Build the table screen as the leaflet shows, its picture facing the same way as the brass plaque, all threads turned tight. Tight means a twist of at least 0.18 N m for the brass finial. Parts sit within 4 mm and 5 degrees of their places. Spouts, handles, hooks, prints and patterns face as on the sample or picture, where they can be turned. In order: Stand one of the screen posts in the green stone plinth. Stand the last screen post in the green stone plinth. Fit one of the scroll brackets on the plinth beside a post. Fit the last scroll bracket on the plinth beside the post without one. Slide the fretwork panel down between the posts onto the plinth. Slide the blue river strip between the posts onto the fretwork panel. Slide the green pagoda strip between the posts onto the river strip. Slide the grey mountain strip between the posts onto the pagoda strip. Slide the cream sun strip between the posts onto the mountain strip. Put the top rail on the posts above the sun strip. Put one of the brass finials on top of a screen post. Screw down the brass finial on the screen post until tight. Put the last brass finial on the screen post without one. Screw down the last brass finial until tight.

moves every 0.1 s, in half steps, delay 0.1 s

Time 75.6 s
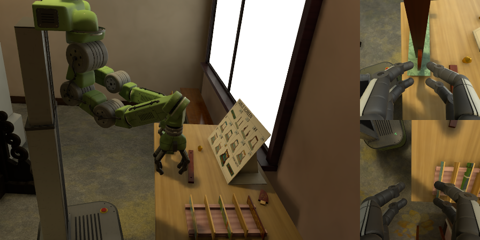C525 R507655468500600500599500516054t518465647i518535647m482535647r482465646e444620503 L503679579501585553600501498024t519520646i518480647m482480647r482520646e436615583

L497468501
L499464502
L499470502
L497484501
hold
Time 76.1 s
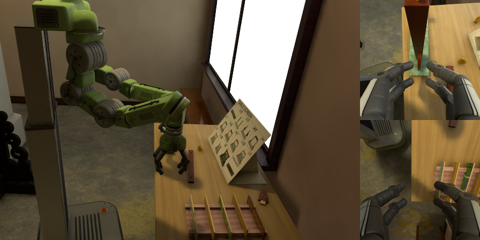C525 R506655468500600500599500516054t518465647i518535647m482535647r482465646e444620503 L503671579501585553600501498024t519520646i518480647m482480647r482520646e436612583

hold
hold
B502498502
B507491507
B516481515
B525471523
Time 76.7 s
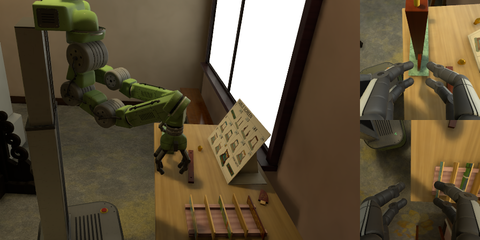C525 R508655468500600500599500516054t518465647i518535647m482535647r482465646e446620503 L504671579500585553600500498024t519520646i518480647m482480647r482520646e437612583

B532462529
B537456533
B541452537
B543451539
B543451539
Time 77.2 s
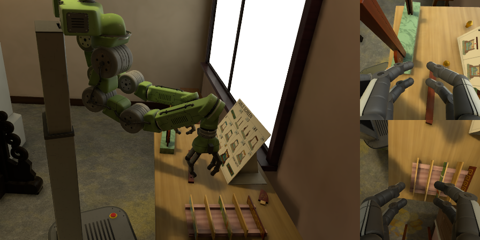C525 R540655468500600500596500527054t518465647i518535647m482535647r482465646e474620497 L524671578494585553600501509024t519520646i518480647m482480647r482520646e457612575

B540453536
B536458532
B530465527
B523474521
B514483514
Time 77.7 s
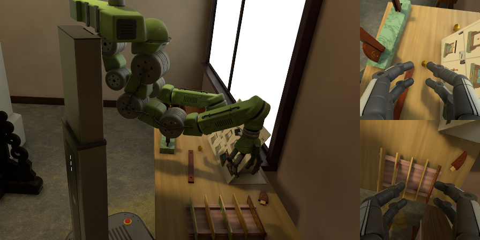C525 R577656474499600500592501539054t518465647i518535647m482535647r482465646e507620493 L548671580488584552598501522024t519520646i518480647m482480647r482520646e480612569

B506492506
hold
hold
hold
hold
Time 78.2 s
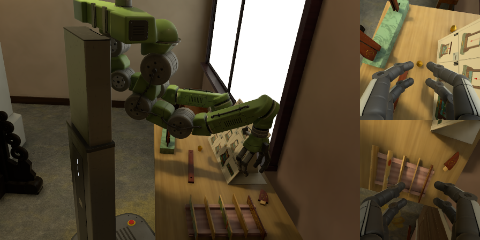C525 R583655476500600500591500541054t518465647i518535647m482535647r482465646e513620493 L551671582487585552597501524024t519520646i518480647m482480647r482520646e485612568

hold
hold
hold
hold
hold
